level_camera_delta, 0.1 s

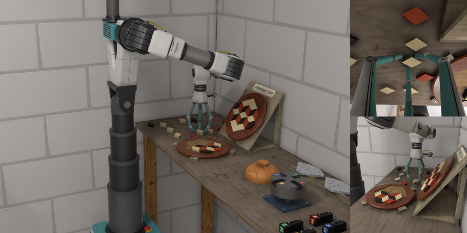R 122 781 2238, 0 100 0, -7 0 -100, 43, tips 0 -28 199, 24 14 200, -24 14 200. Base. Camera 1596, 0 30 95, 100 0 0

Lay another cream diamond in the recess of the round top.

R500500500500500500491t500504500i497498500m503498500 B500500500
